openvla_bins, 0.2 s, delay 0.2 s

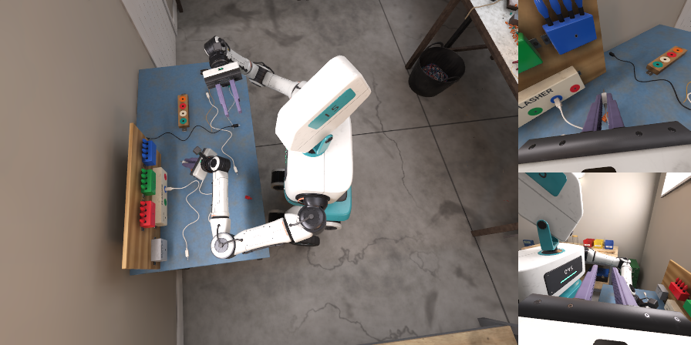R -90 -213 911, 27 94 -20, -96 28 2, 34. L -328 -43 1196, -70 -6 71, 39 -87 31, 12. Base. Camera 1949, -2 -35 -94

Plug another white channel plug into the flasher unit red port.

128 128 128 128 128 128 68 125 137 125 127 117 102 0 128 128 128
